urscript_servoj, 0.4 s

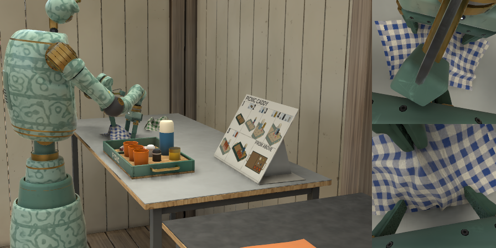R joints 49 -1 -57 74 94 -134 -74, 417 17 16, -20 0 -98, -2 100 0, 106. L joints 53 15 -79 120 92 -139 144, 334 16 76, 20 1 -98, 1 -100 0, 2. Torso joints 340. Base. Camera -257 -2447 556, 36 91 -19, 93 -37 0
servoj([0.8511, -0.0185, -1.0031, 1.2956, 1.6341, -2.3335, -1.2929]) # right
rq_move(10) # right
servoj([0.9257, 0.2663, -1.3732, 2.0945, 1.6066, -2.4241, 2.5114]) # left
rq_move(251) # left
set_torso([0.340])
set_base([0.000, 0.000, 0.0000])

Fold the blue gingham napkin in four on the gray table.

servoj([0.8512, -0.0270, -1.0029, 1.2826, 1.6231, -2.3234, -1.2947]) # right
rq_move(0) # right
servoj([0.9264, 0.2665, -1.3729, 2.0953, 1.6080, -2.4242, 2.5119]) # left
rq_move(253) # left
